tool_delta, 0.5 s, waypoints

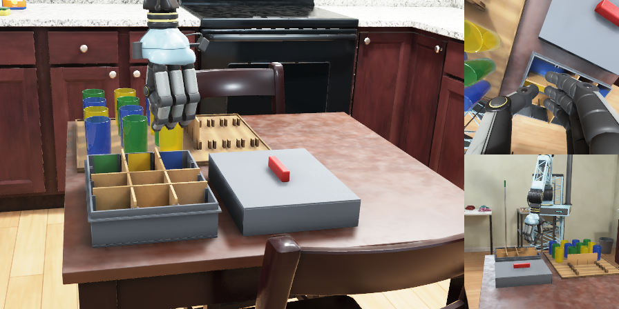R -120 336 1165, 4 100 -5, 57 -6 -82, 9, tips 0 -18 176, 30 15 178, 0 15 178, -30 15 178. Camera 1247, 1 33 94, 100 -3 0

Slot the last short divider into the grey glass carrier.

R597383492507502431500t500500500i500499500m500500500r500500500
